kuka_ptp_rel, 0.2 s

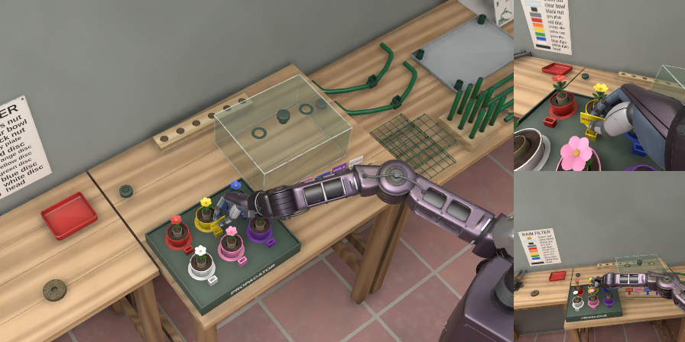R joints 95 4 -107 55 -118 42 -75, 710 82 92, 26 52 -82, 93 -38 5, 2, tips 13 31 104, 20 45 106, 5 46 105, -8 36 47, -18 35 43. Torso joints 515. Base. Camera 143 793 1511, 33 -50 -80, -81 -58 3

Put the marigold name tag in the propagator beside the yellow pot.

PTP_REL {A1 0.04, A2 0.04, A3 -0.01, A4 0.13, A5 -0.07, A6 0.04, A7 0.11}
GRIP(16.7)
SET_thumb({thumb_x -0.1, thumb_y -4.2, thumb_z 0.1})
SET_index({index_x 0.0, index_y 6.0, index_z 0.1})
SET_middle({middle_x 0.0, middle_y 5.7, middle_z 0.0})
SET_ring({ring_x 0.1, ring_y -1.2, ring_z 3.3})
SET_little({little_x -0.3, little_y -0.5, little_z 2.5})
